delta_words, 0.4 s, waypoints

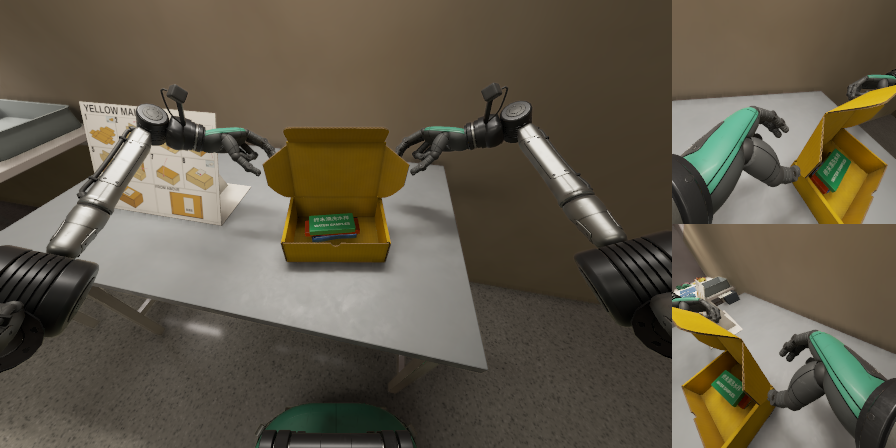R 178 305 499, -71 64 -28, -36 0 93, 57, tips 15 11 124, 24 83 125, 6 82 125, -10 40 66, -22 39 59. L -180 304 494, 73 64 -25, -34 1 -94, 56, tips 15 -11 124, 24 -82 125, 6 -82 125, -10 -40 66, -22 -39 59. Base. Head 0 38. Camera 1268, 0 73 68, 100 0 0

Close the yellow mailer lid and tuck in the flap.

R left 13 up 1 near 2 cw 1 close 1t500501499i500500500m499500500r500500500l500499500 L right 13 away 3 cw 1 open 1t500501500i499499500m500500500r500499500l500500500 B500500500
